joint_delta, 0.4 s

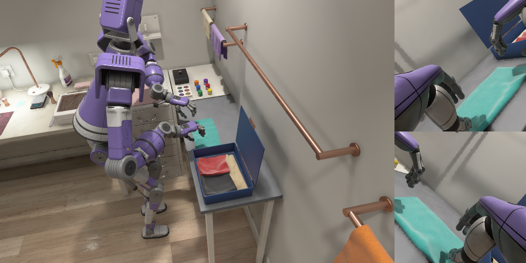R joints 7 41 -45 127 -36 -41 60, 336 -73 798, 40 15 -90, 84 33 43, 36, tips 15 22 124, 21 72 125, 4 73 125, -12 73 122. L joints 52 59 -100 128 -46 -58 99, 326 110 798, 39 -15 -91, -84 35 -42, 36, tips 15 -21 125, 21 -72 125, 4 -72 125, -13 -72 121. Torso joints 459. Base. Camera 216 -1143 1757, 9 75 -65, 98 -17 -6

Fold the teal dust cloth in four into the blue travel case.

R698597402507799502356499t500500500i500500501 L641555457519683670365499t500500500i500499500m500501500r501501500 B500500500
